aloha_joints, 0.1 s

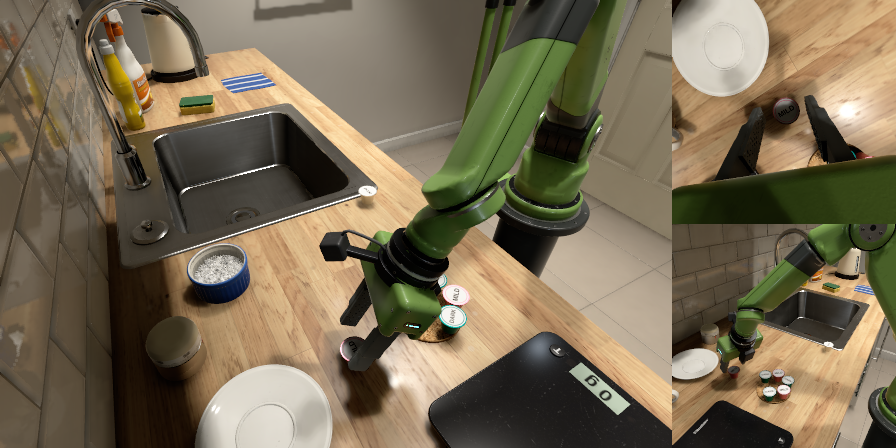R joints -22 31 107 -44 32 -119, 461 115 44, 40 -13 -91, -31 -95 0, 52. Camera 591 347 457, -33 -69 -64, -89 45 -2
[-0.377, 0.539, 1.864, -0.765, 0.553, -2.069, 0.50]

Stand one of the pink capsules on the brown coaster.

[-0.378, 0.567, 1.881, -0.810, 0.512, -1.995, 0.50]
